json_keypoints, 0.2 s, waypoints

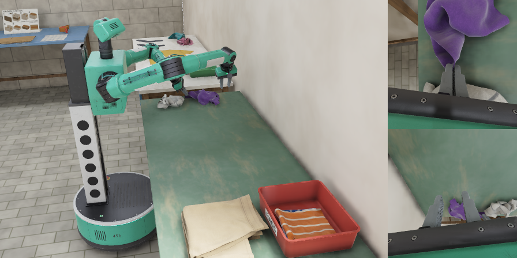R 699 -149 249, 3 37 -93, -99 -14 -8, 33. L 520 267 56, 51 22 -83, -15 -93 -34, 2. Base. Camera 288 -2092 968, 10 89 -45, 99 -13 -3
{"right": {"points": [696.1, -192.9, 360.0, 725.3, -145.1, 250.7, 673.4, -152.2, 246.4]}, "left": {"points": [458.8, 240.4, 156.1, 518.2, 256.5, 52.5, 521.5, 276.8, 59.8]}, "base": [0.0, 0.0, 0.000]}

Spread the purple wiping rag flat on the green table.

{"right": {"points": [685.5, -242.6, 334.1, 713.7, -174.4, 235.3, 657.4, -179.8, 231.8]}, "left": {"points": [491.5, 240.8, 233.6, 539.6, 254.3, 124.0, 539.8, 273.8, 128.3]}, "base": [0.1, -0.4, -0.001]}
